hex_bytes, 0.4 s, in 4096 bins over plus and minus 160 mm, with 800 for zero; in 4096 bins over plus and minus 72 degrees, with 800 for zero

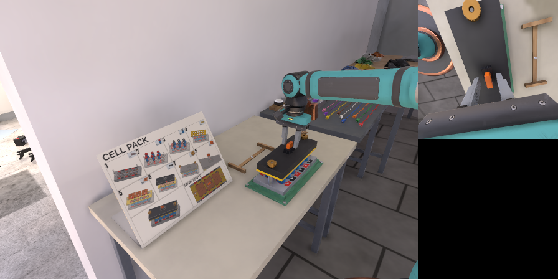R 285 457 817, -1 100 0, -73 -1 68, 36. Base. Camera 605, -2 46 89, 100 5 0

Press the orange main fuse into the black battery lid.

80480170180080080097B800800800
